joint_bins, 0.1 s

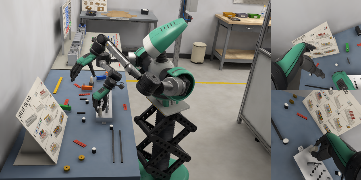R joints 98 23 -86 112 54 -85 79, 474 54 73, 1 1 -100, 98 18 1, 8, tips 15 30 124, 15 62 125, 6 45 69, -10 42 62, -22 41 56. L joints 116 25 -70 84 70 -98 55, 569 54 302, 0 0 -100, -100 0 0, 96, tips 15 12 123, 21 -106 124, 4 -106 125, -13 -107 122, -28 -104 102. Torso joints 214. Base. Camera 925 1389 897, -40 -80 -44, -91 42 7

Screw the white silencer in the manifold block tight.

128 128 128 128 128 128 128 37 127 128 128 127 129 127 128 128 128 128 128 128 128 128 128 128 128 128 128 128 128 128 255 128 128 128 128 128 128 128 128 128 128 128 128 128 128 128 128 128 128 128
